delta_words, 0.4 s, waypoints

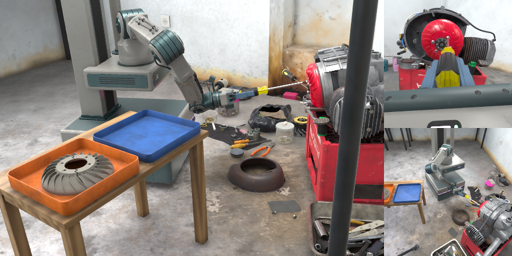R 204 561 1531, 98 -18 -12, -16 -22 -96, 31. Base. Camera 952, -2 42 91, 100 6 0

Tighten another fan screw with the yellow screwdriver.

R right 1 up 1 away 3 tipaway 50 ccw 10 tipright 6 close 10
